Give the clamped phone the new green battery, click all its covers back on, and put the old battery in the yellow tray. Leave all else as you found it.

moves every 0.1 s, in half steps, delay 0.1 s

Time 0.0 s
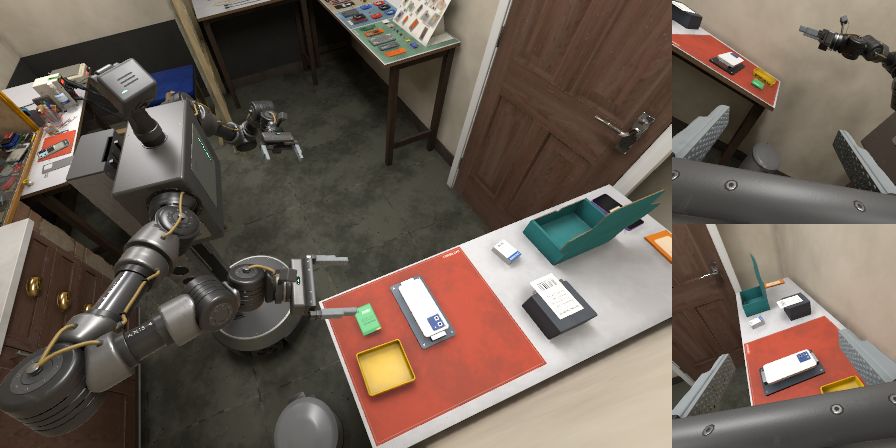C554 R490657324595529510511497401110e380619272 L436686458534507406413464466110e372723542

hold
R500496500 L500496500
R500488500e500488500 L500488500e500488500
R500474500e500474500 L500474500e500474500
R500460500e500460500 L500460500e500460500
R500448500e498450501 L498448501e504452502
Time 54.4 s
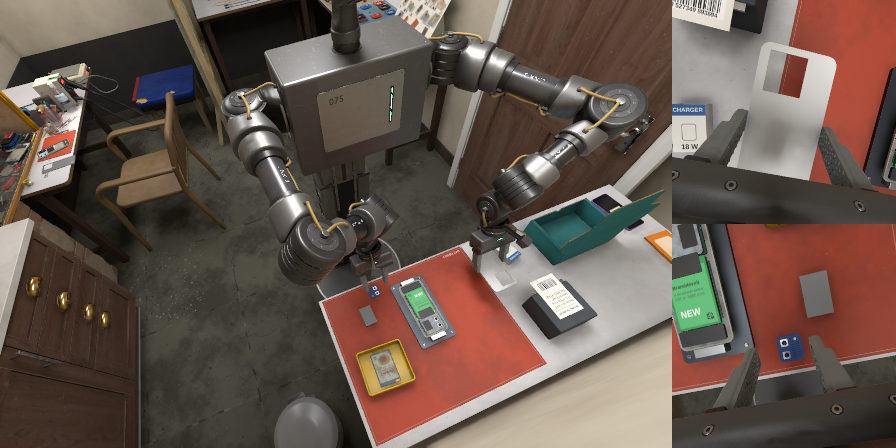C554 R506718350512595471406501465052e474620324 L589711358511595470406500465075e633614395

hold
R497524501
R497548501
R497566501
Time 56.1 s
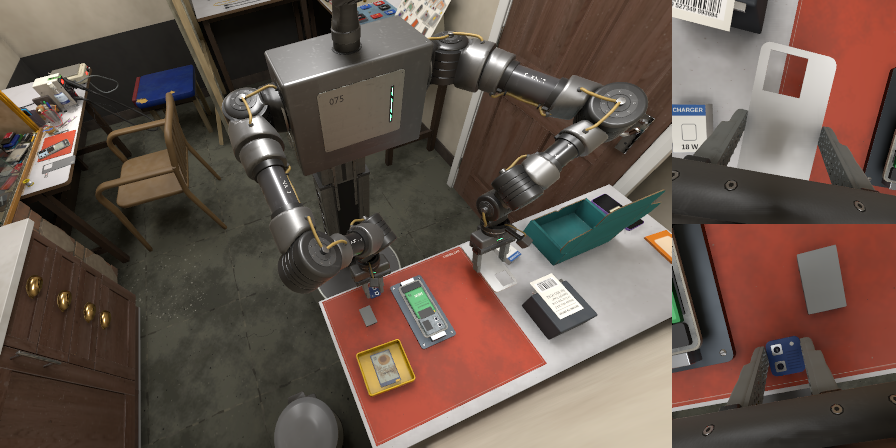C554 R506733350511595471406500465035e471633326 L589711358511595470406500465075e633614395

R500486500
R500462500
R506436496
R516422490e519426491
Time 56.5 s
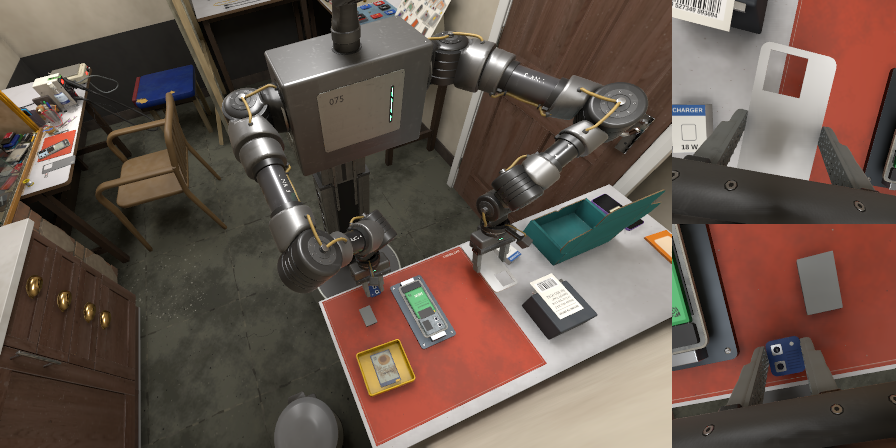C554 R505731350511595471406500465035e471631326 L589711358511595470406500465075e633614395

R537432475
R564460456
R585486442
R596498433
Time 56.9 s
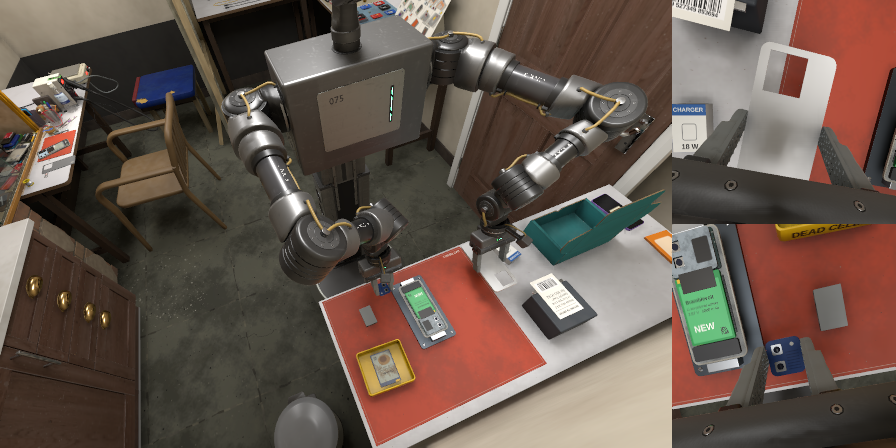C554 R514718345510595471406500465035e474619324 L589711358511595470406500465075e633614395

R599498431
R599500431
R601498431
R598500434e554500531
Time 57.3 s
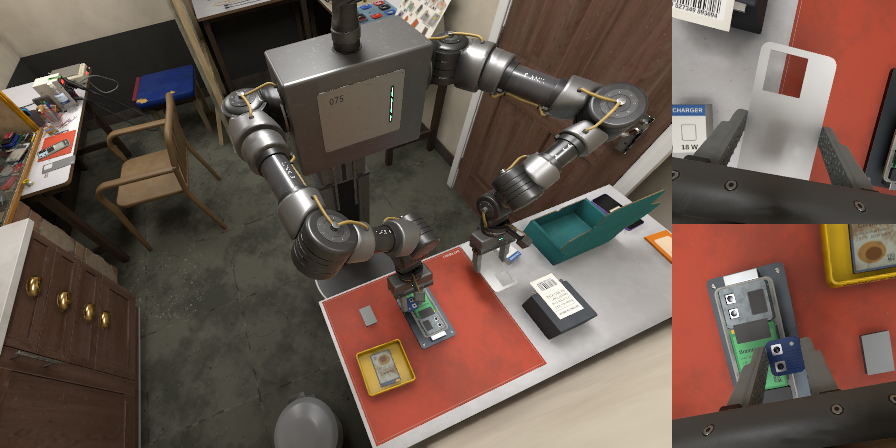C554 R533718331510595472406500465035e479618327 L589711358511595470406500465075e633614395

R580510444
R554526463
R526532481
hold
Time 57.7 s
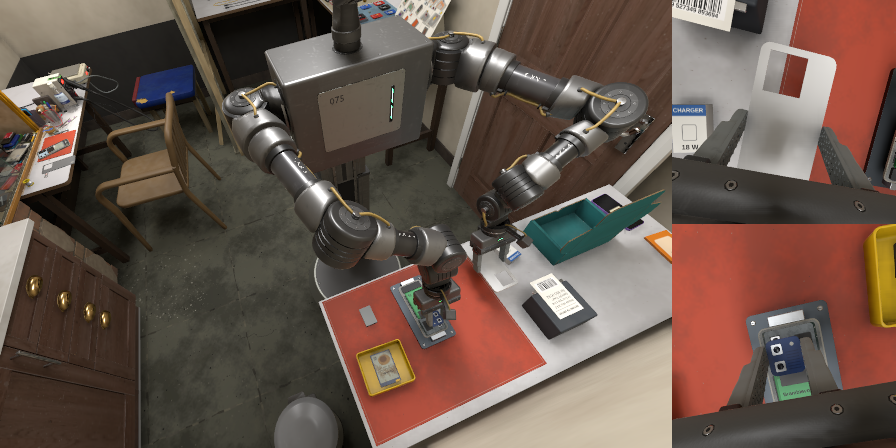C554 R547721322510595472406500465035e489620332 L590711358511595470406500465075e633614395

R501506498
hold
hold
R500502500
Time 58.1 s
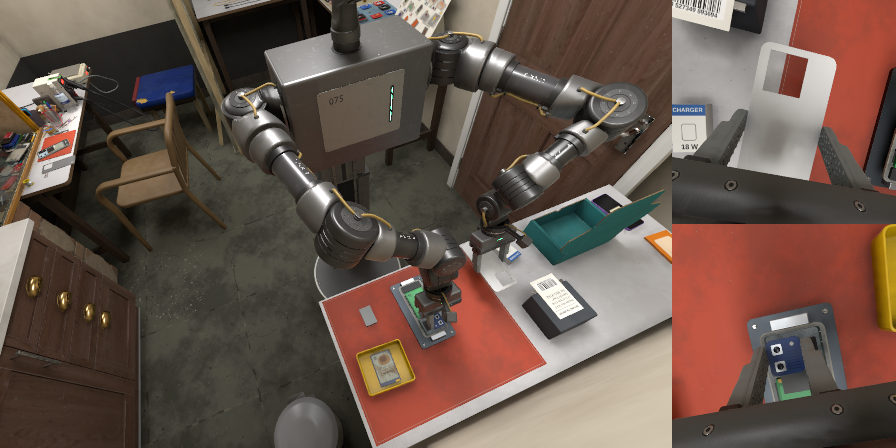C554 R547723322511595472406500465035e490622334 L589711358511595470406500465075e633614395

R499506497
R499510497
R498512499
R500514500
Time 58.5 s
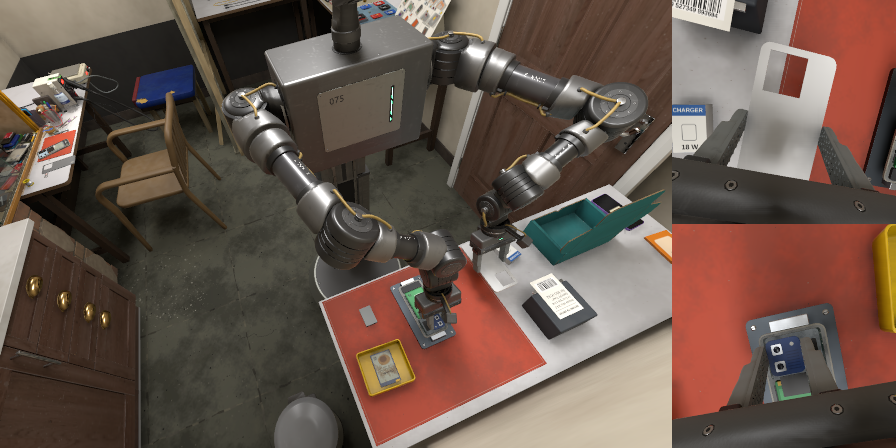C554 R547724321511595472406500465035e490623334 L589711358511595470406500465075e633614395

R500514500
R500514500
R500518500
hold
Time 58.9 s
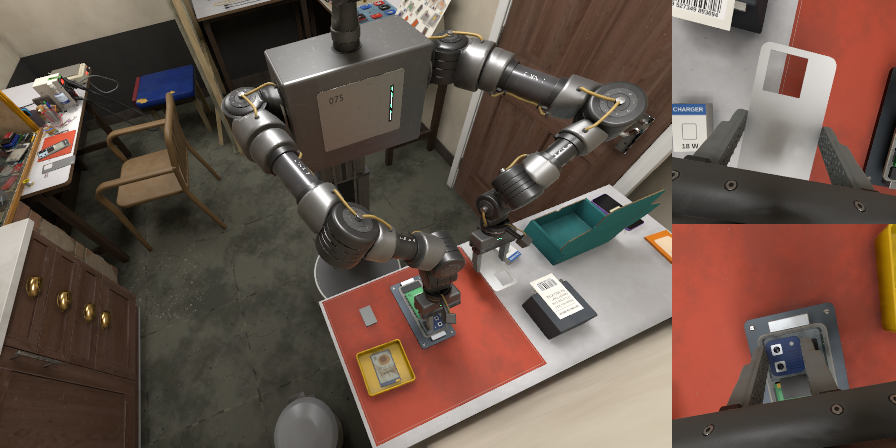C554 R547725321511595471406500465035e490624334 L589711358511595470406500465075e633614395

hold
hold
R500510500
R500504500
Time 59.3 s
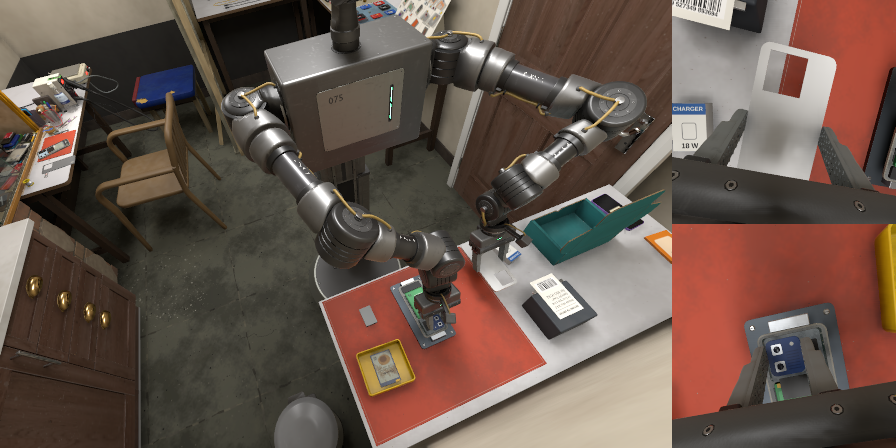C554 R547725321511595471406500465035e490624334 L589711358511595470406500465075e633614395

R500502500
R500502500502500501511
hold
hold
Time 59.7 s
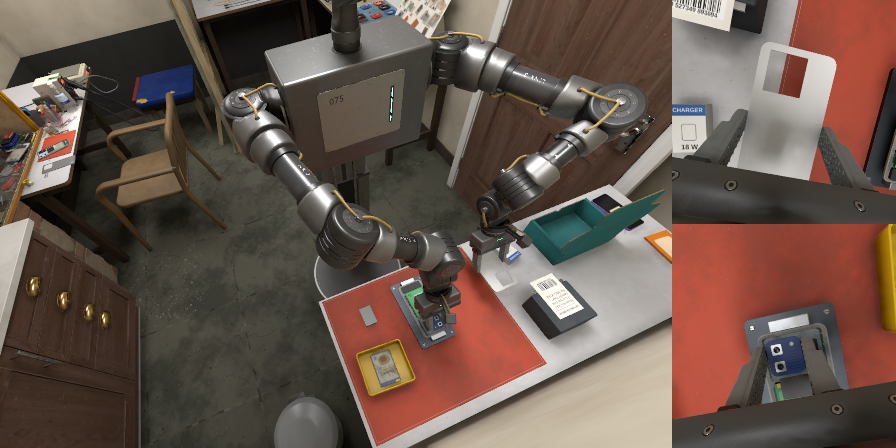C554 R547725321510595471406500465044e490624334 L589711358511595470406500465075e633614395

hold
hold
hold
R500476500
R497452501501500498540
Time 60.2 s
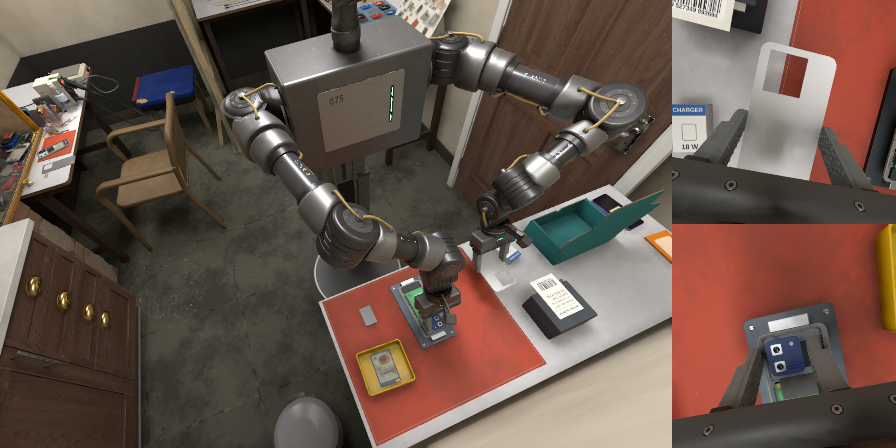C554 R547725321510595472406500465046e490624334 L589711358511595470406500465075e633614395

R485430500499500497540
R465428504498498499540 L496500498
R436442506496496498540 L478500490
R412460511496496498540e429454457 L456504480
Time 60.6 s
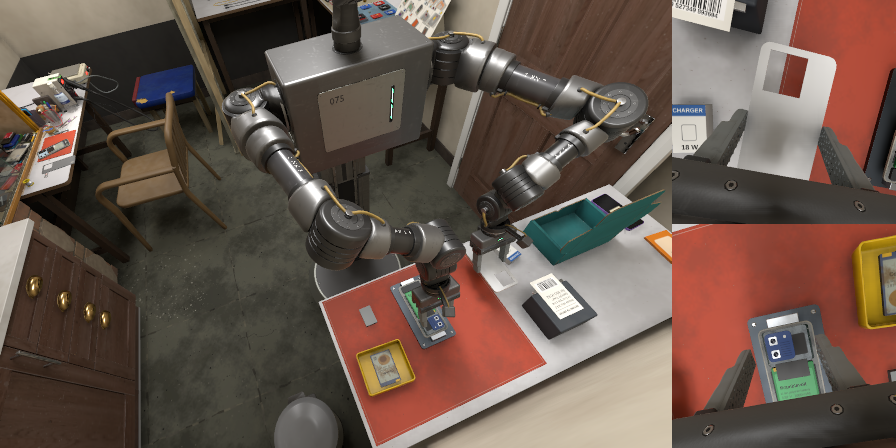C554 R543713322511595471407500464072e486616330 L589711358511595470406500465075e633614395

R391474512496494498531 L430506466
R387478513496494498500 L410508455
R384478514496494498500 L399510452
R386478514496494498500 L399510452
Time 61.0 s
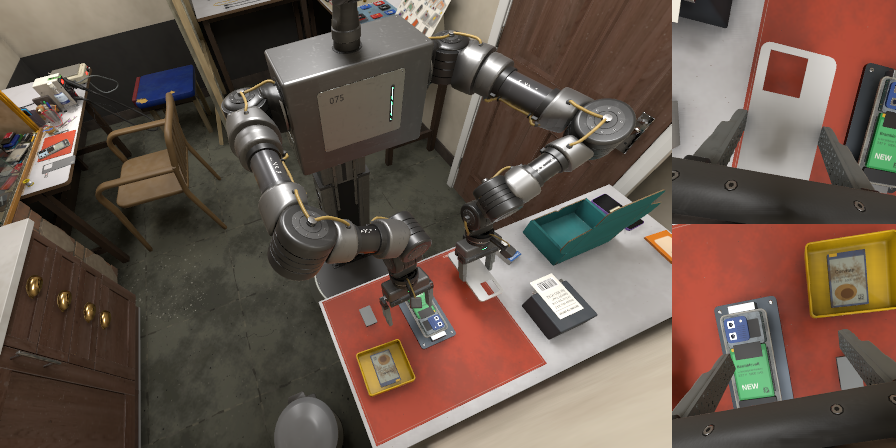C554 R524707324514594469408501461110e471609322 L576712351511595470406500465075e623616385

R386476514496494500500 L401508453e401510433
R386478514496494500500 L401508453e400506440
R389476513496494500500 L401510453
R386478514496494498500 L401510453
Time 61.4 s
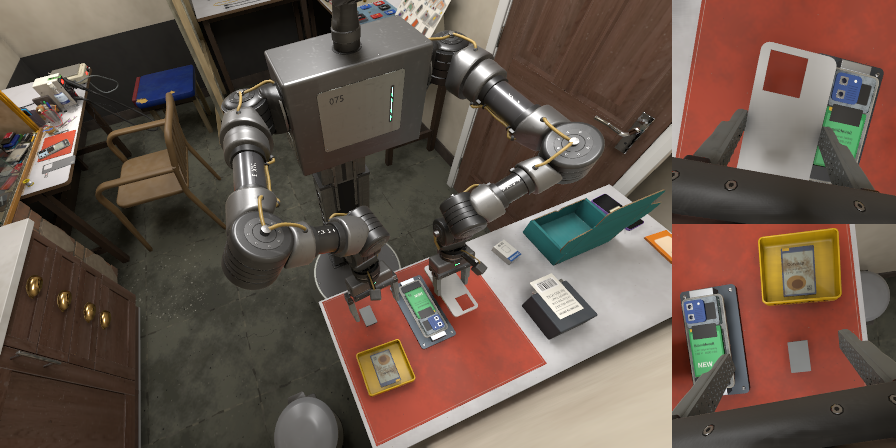C554 R502703327516593466410500457110e454605317 L557714342511595470406500465075e604618372

R388478515496494498500e397482495 L411518458
R393478513496494498500e395484499 L432526467
R412482511 L458536481
R437486509497498501500 L482540492
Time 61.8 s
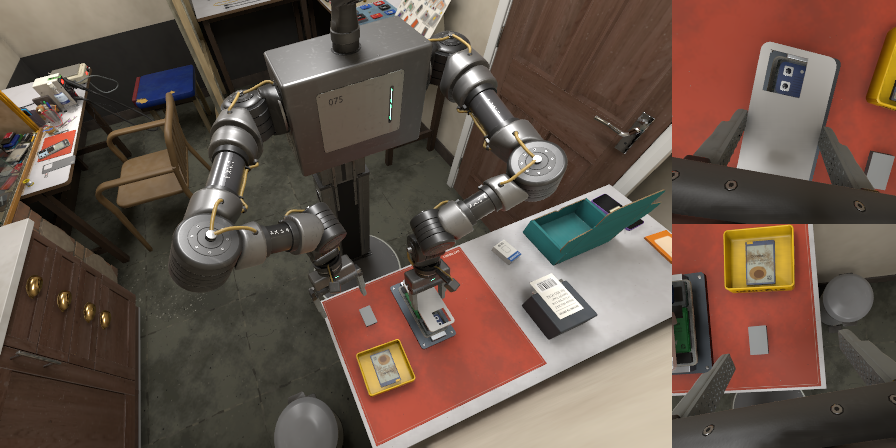C554 R481698329519592465412501453110e434602316 L541718335511595471406500465075e587622365

R467494505 L496530498
R490496502
hold
R500500500
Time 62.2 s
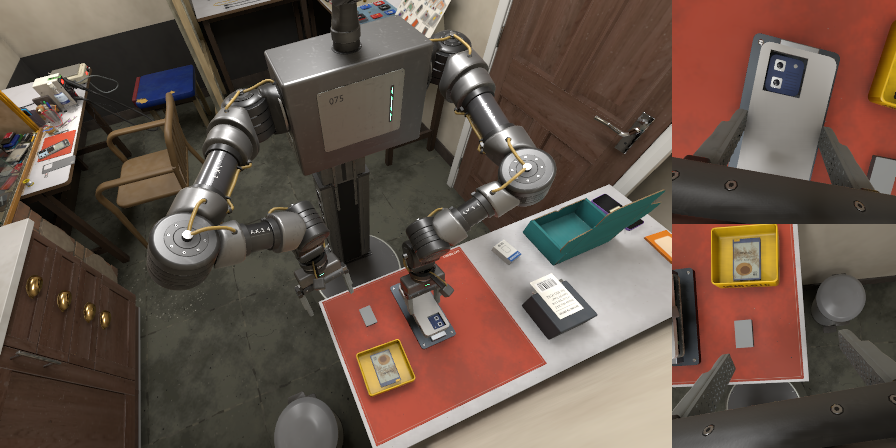C554 R475697330519591464412500453110e425601317 L540723334511595470406500465075e584626365

hold
hold
L500502500
L500504500
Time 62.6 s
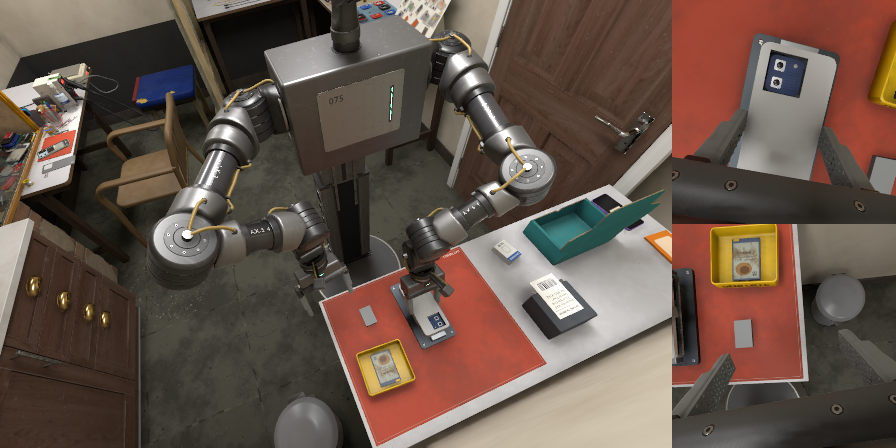C554 R475697330519591464412500453110e425601317 L540723334511595470406500465075e584626365

L500510500
L498514499
L500518500
L499516502
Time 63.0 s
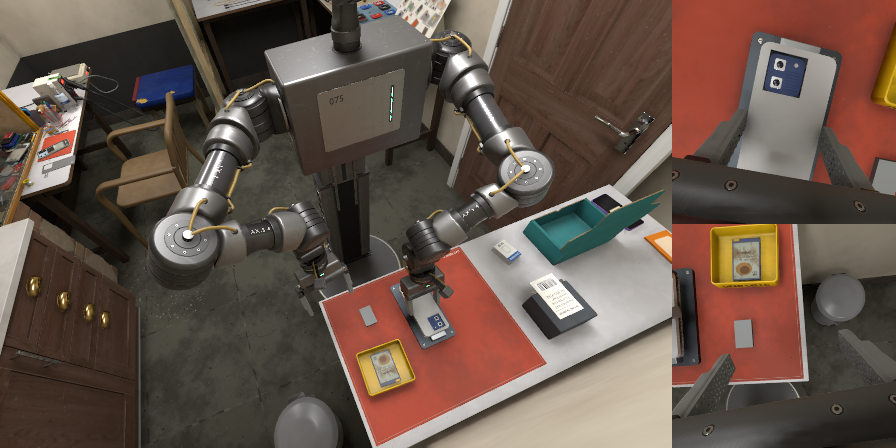C554 R475697330519591464412500453110e425601316 L539725334511595470406500465075e583627365

L500516500
L500520500
hold
hold
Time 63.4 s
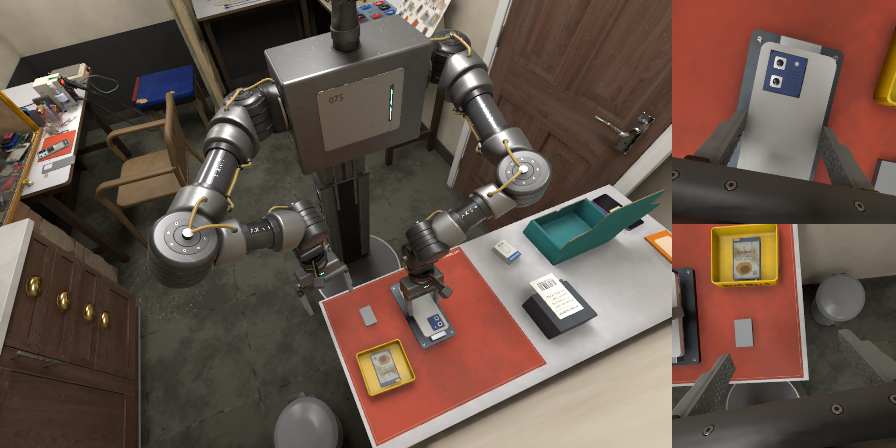C554 R475697331519591464412500453110e426601316 L539726334511595470406500465075e583628365

hold
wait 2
L500510500
L500502500
L500500500
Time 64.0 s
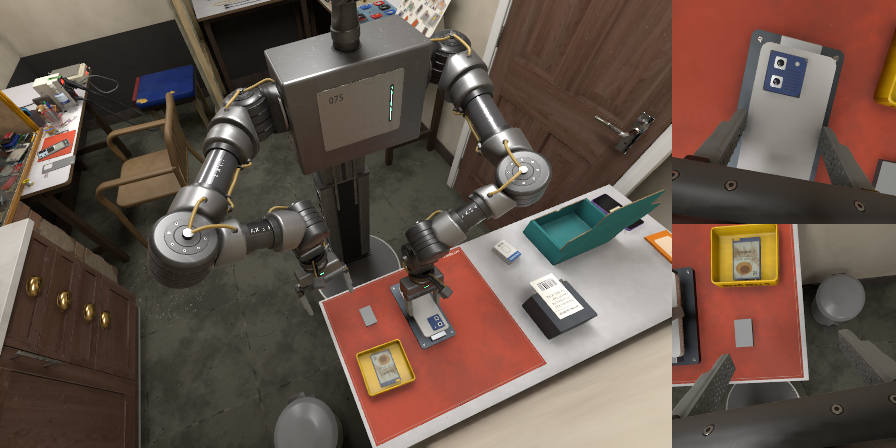C554 R475697331519591464412500453110e426601316 L540726334511595470406500465075e583629365

R500500500 L500500500502500501511
hold
hold
hold
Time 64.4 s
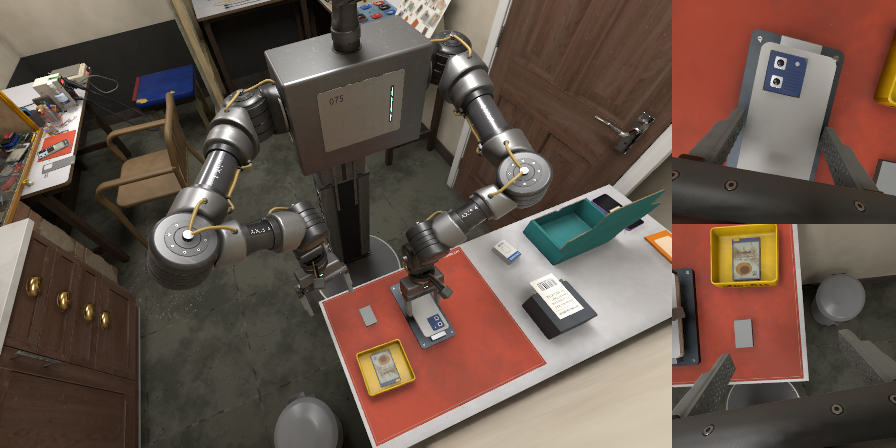C554 R475697330519591464412500453110e426601317 L540726334511595470406500465086e583629365

L500496500
L500474500
L501450503500500500524
L507428510
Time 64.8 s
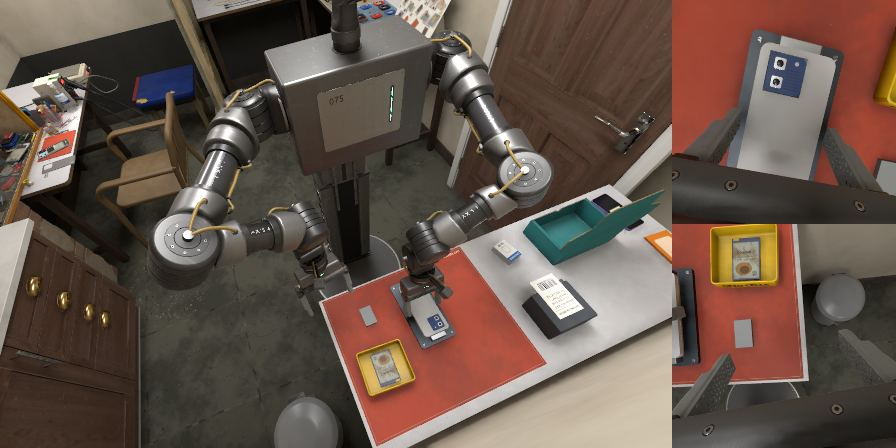C554 R475697330519591464412500453110e426601317 L540725334511595470406500465086e584628365

L519424522498502499500
L539434540496504498500e540432503
L559452559496506498500e552432510
L574462575496508498500e565442521
